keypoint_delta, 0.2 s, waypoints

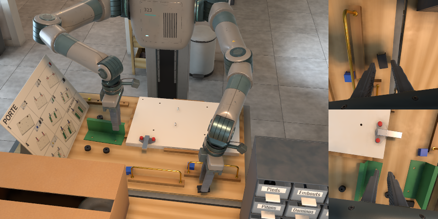R -190 1009 1107, 0 100 0, -14 0 -99, 21. L 130 1083 884, -15 99 0, 4 0 -100, 40. Base. Camera 1935, -1 65 76, 100 1 0

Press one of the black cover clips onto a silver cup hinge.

R500500500 L503511502498501499497501499
